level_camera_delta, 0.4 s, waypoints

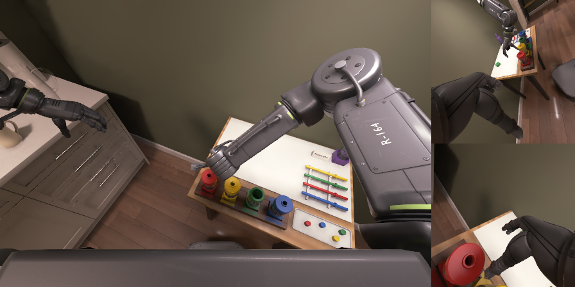R 12 551 295, -1 100 -1, 7 1 100, 79, tips 12 -7 104, 20 85 105, 5 85 105, -8 33 54, -18 33 49. L -388 387 312, -1 100 0, -97 -1 -26, 81, tips 13 10 103, 18 -89 104, 3 -90 105, -11 -90 102, -24 -88 86. Base. Head 0 55. Camera 1554, 0 82 57, 100 0 0

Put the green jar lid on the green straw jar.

R616554632501492500499t500500500i500500500m500500500r500500501l500500501 L500499500 B500500500
